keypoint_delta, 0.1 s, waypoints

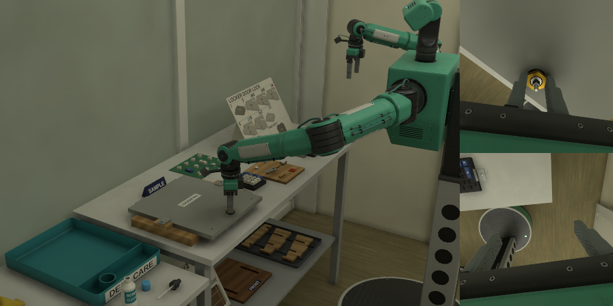R 570 700 2651, -1 100 0, 46 1 89, 110. L 1 961 1817, -1 100 0, -2 0 100, 27. Base. Camera 1887, 0 38 92, 100 0 0

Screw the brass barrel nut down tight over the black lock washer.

R499500499502500501502499501 L500501500515500488488499512 B500500500
